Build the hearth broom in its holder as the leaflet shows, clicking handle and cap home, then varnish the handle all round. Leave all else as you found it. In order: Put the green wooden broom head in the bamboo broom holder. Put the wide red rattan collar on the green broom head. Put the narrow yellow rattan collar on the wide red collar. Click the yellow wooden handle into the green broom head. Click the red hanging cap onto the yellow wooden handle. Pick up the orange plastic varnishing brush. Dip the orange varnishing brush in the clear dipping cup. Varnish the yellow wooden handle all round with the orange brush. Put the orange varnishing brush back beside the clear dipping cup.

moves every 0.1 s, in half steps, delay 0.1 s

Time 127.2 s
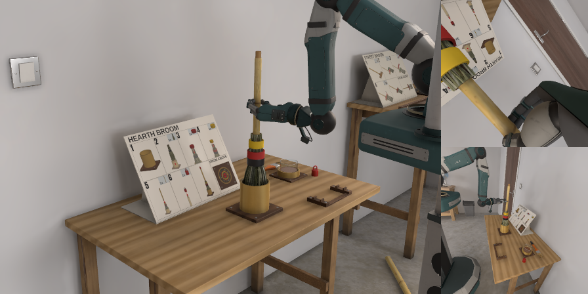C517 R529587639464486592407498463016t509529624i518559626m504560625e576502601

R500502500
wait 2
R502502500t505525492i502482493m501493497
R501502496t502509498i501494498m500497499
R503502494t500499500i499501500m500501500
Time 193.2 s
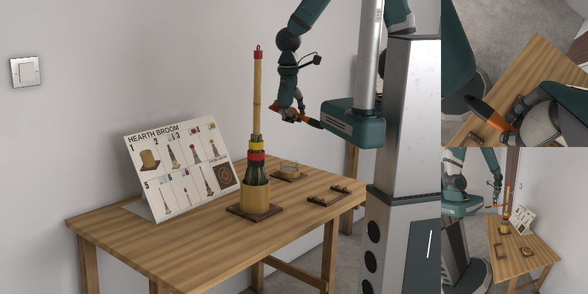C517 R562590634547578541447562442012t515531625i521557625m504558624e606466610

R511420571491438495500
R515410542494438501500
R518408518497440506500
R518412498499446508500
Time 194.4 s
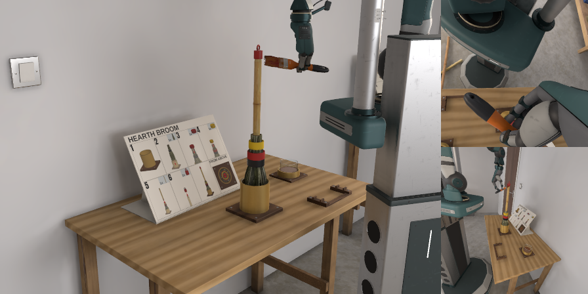C517 R563556642498580560503560420012t515531625i521557625m504558624e635465598

hold
R496500500
R484498498
R469496498500502500500
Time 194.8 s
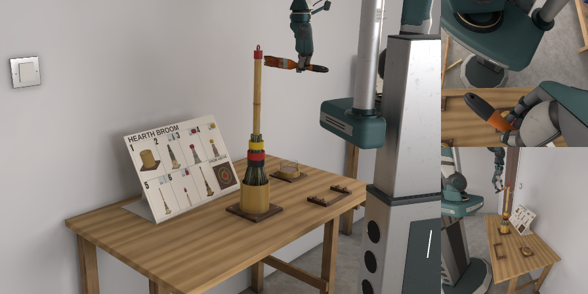C517 R563556642498580560503560420012t515531625i521557625m504558624e635465598

R462496499
R464498501
R476502501
R488504503
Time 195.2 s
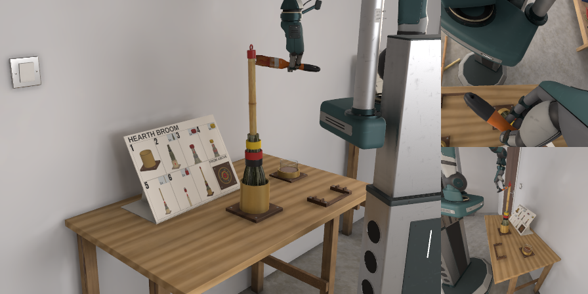C517 R556555641499580560502560420012t515531625i521557625m504558624e629464601

R495508507500502502500
R497516508
R499526506
R502536504
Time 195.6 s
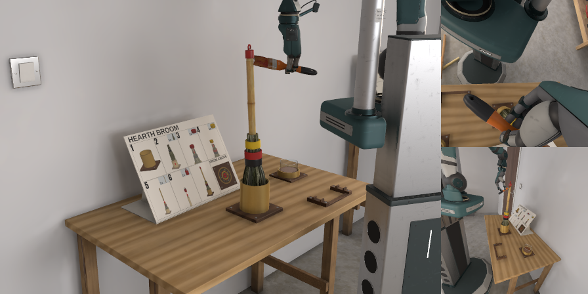C517 R555558643499580560501560420011t515531625i521557625m504558624e626464602

R504552501t502517494
R504568500
R504576500
R504576500
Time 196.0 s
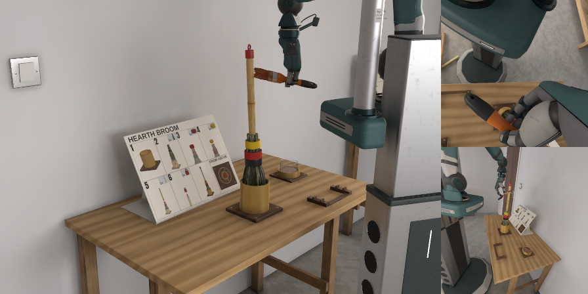C517 R555571643499580560501560420011t516531624i521557625m504558624e620464605

R504574500
R504574500
R504576500
R504576498
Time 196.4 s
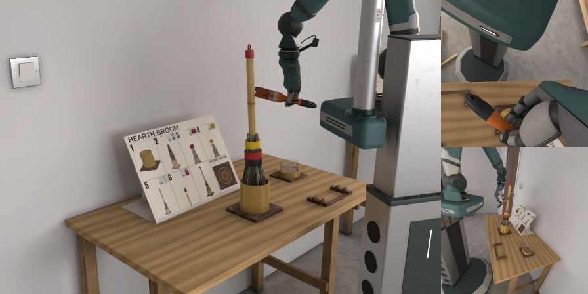C517 R556585643499580560501560420011t516531624i521557625m504558624e613465608

R504574500
R506574499
R504576500
R504572500
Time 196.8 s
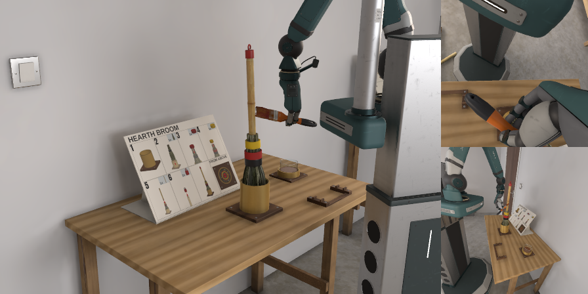C517 R557601643499580560501560420011t516531624i521557625m504558624e601468613

R504558500
R504542500
R502526500
R502514500
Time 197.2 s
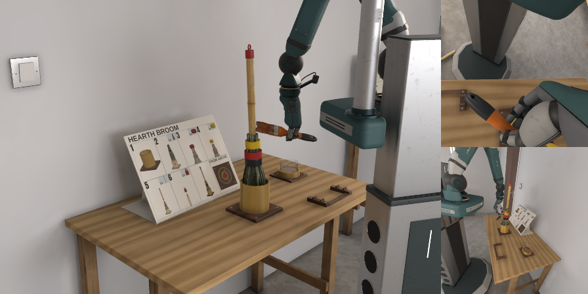C517 R558612643499580560501560420011t516531624i521557625m504558624e590473618

R514496498
R528482498
R538474499500502500500
R538474501500506498500t500517494
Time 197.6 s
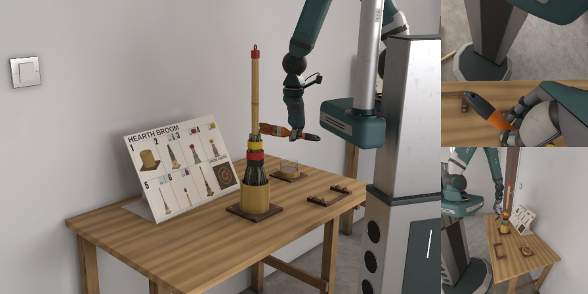C517 R562610643499580560501560420011t516531624i521557625m504558624e594471617

R532484514498516496500
R524498531497530494500
R514518549495544491500
R506532562495552489500
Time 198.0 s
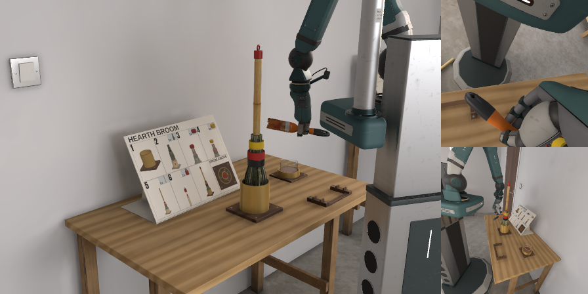C517 R568609648514581557488559420011t515531624i521557625m504558624e595472621

R505544570494558487500
R505548574494562487500
R511550571497564488500
R519550568499564492500
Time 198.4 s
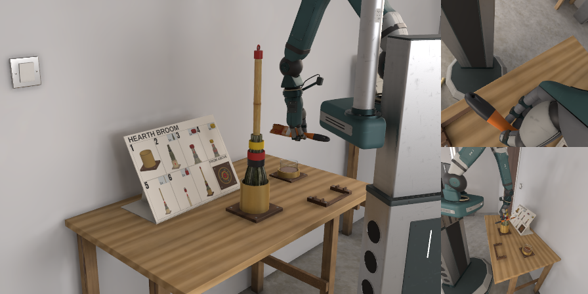C517 R571619663543580541460558429011t515531624i521557625m504558624e586482637

R528550565501564494500
R536548562503564494500
R540546560503564494500
R538546560503564494500
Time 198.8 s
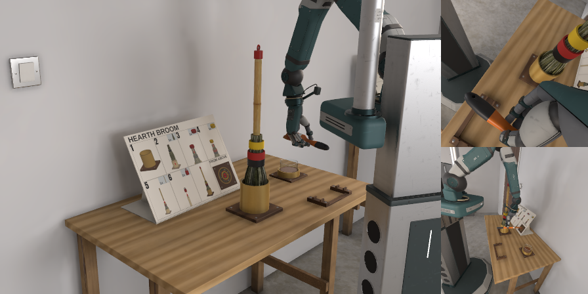C517 R578628674560577521438561451011t515531624i521557625m504558624e586489649

R534544560503560494500
R530542559501554494500
R525536553499546494500
R520532548499540494500
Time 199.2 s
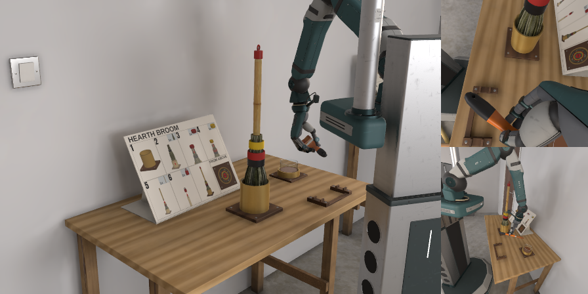C517 R585637685567574494427565480011t515531624i521557625m504558624e590500662

R517526538499532494500
R514520529500524496500
R506510517500514498500
hold
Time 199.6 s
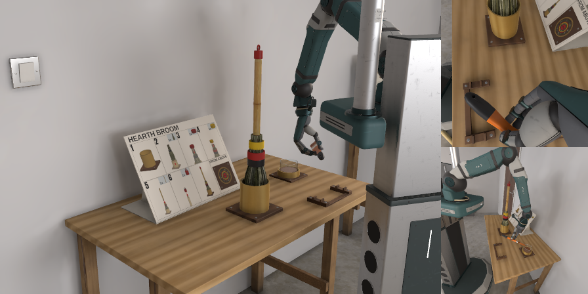C517 R589642692567571479427568495011t515531624i521557625m504558624e593507670

hold
hold
hold
hold
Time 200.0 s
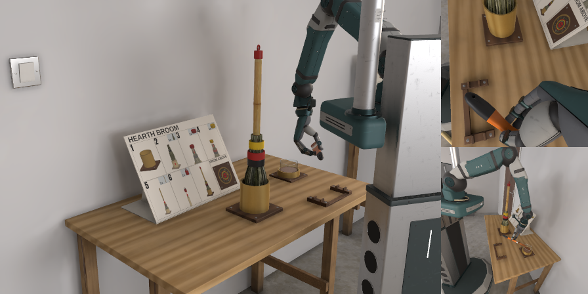C517 R589642692567571478427568496011t515531624i521557625m504558624e593508670

B503500504
B511500516
B522501533
R496502502500500500500 B533502550
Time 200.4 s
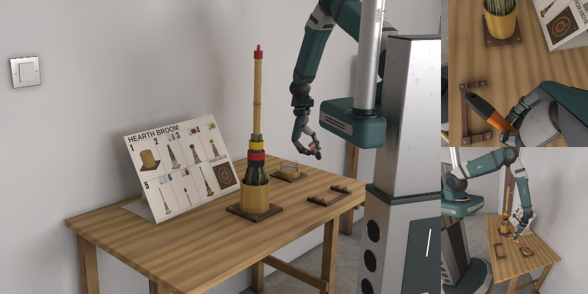C517 R585642694567571480427568494011t515531624i521557625m504558624e592508671

R496502500 B542502561
B547503568
R498500500 B547503570
B544503567
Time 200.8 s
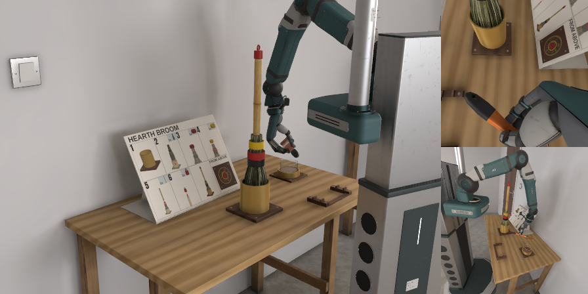C517 R557642701570571495430568479011t515531624i521557625m504558624e567508680

B538502556
B529501543
B518501526
R504498500
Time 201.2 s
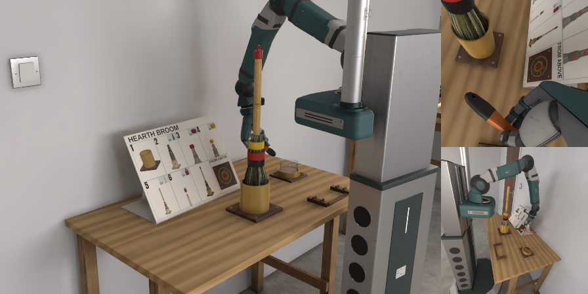C517 R539642702570571503433568470011t515531624i521557625m504558624e553508683

R506498499
hold
hold
hold
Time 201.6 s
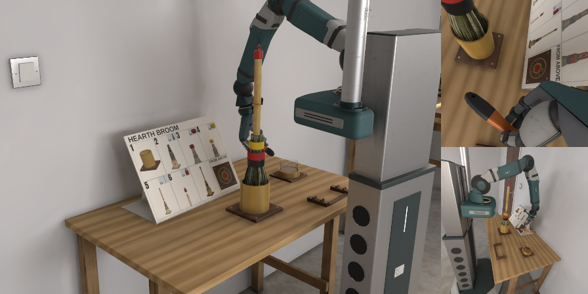C517 R539642702570571504433568470011t515531624i521557625m504558624e551508683

hold
hold
R502508514500510498500
R504516532500522496500
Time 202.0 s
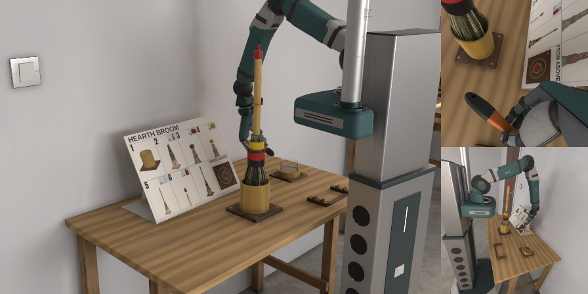C517 R539642703571571502433568471011t515531624i521557625m504558624e551509684

R508524549499532494500
R510528561501540492500
R511540573501548490500
R512548583500554488500
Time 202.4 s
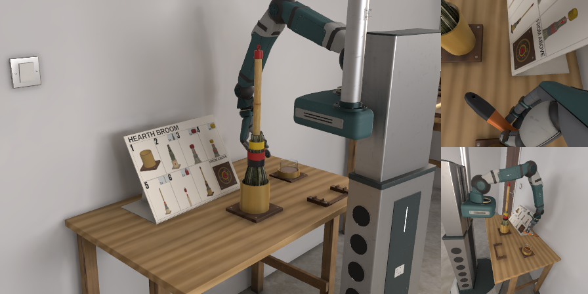C517 R540647712573567486431571487011t515531624i521557625m504558624e553515690

R515546585500556488500
R514540581502554488500
R511530573502550488500
R510524565501544490500
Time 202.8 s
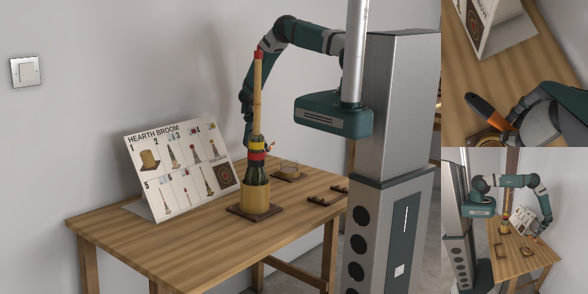C517 R544656730566560455440578516011t515531624i521557625m504558624e560537703

R507524556501536490500
R506526546501528492500
R504530530501518496500
R500530514502510498500
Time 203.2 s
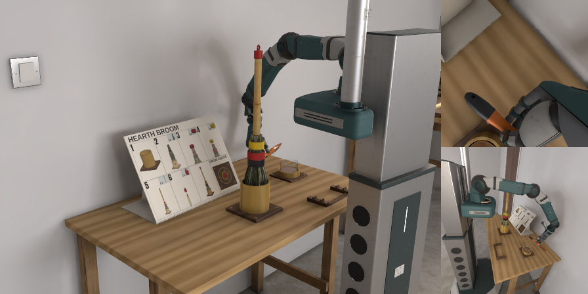C517 R545661739559556442449582527011t515531624i521557625m504558624e563548706

R499520504
hold
hold
hold
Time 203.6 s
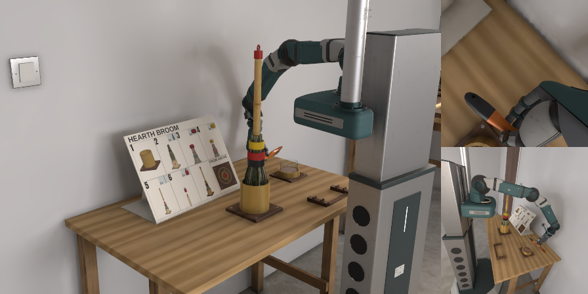C517 R545664740558556441450582529011t515531624i521557625m504558624e564554706

R500478500
R500452498500502500500
R504430485500506496500
R510420467497512492500
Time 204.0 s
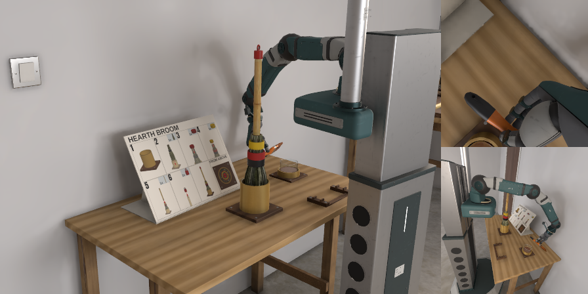C517 R545658740558556441450582529011t515531624i521557625m504558624e564549706

R512418448494518487500
R514420436492522483500
R511422430487522479500
R508420433485522476500
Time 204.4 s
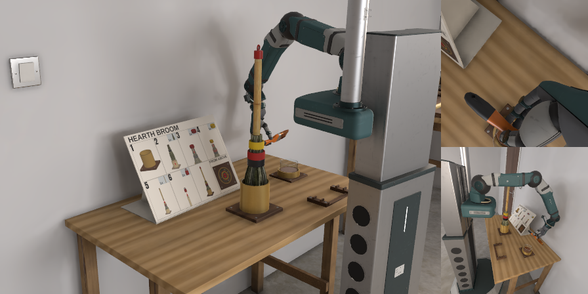C517 R548641728554549431462587532011t515531624i521557625m504558624e564530704

R502416437485520474500
R501412441484518472500
R501410441482516470500
R501410443482516470500
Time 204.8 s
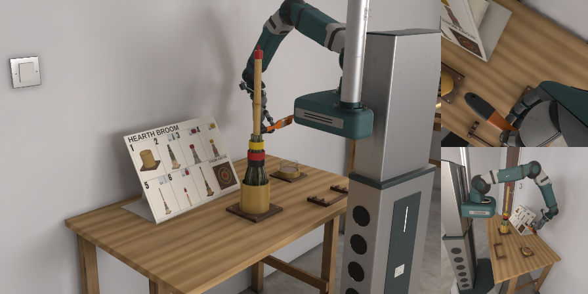C517 R548623715551532420482595526011t515531624i521557625m504558624e563517699

R503412443484514468500
R505410443486514468500
R507412443486514466500
R509414442488512465500
